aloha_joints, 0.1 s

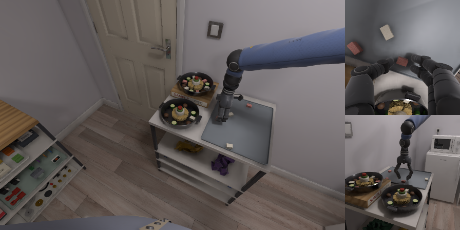R joints 102 17 -125 92 -59 10 -26, 807 -48 50, 1 0 -100, -99 -17 -1, 42, tips 0 -33 176, 15 31 178, -15 32 178. Torso joints 724. Camera 133 22 738, 63 22 -75, 32 -95 0
[1.778, 0.294, -2.176, 1.597, -1.026, 0.170, -0.447, 0.28, 0.000, -0.033, 0.176, 0.015, 0.031, 0.178, -0.015, 0.032, 0.178, 0.724]

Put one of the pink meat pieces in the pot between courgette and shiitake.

[1.797, 0.286, -2.197, 1.602, -1.005, 0.186, -0.608, 0.28, 0.000, -0.033, 0.177, 0.015, 0.031, 0.178, -0.015, 0.032, 0.177, 0.724]
